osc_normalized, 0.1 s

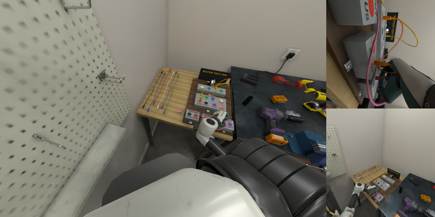R 230 -522 60, -37 -73 -58, 84 -53 13, 0, tips 15 37 105, 18 58 108, 6 43 67, -10 41 59, -22 40 54. Base. Head -22 53. Camera 60 -32 666, 55 -22 -81, -37 -93 0

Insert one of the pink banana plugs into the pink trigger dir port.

[0.000, 0.000, 0.000, 0.000, 0.000, 0.000, 0.78, 0.007, -0.010, 0.003, 0.000, 0.000, 0.000, 0.000, 0.000, 0.000, 0.000, 0.000, 0.000, 0.000, 0.000, 0.000, 0.000, 0.000, 0.000, 0.000, 0.000]
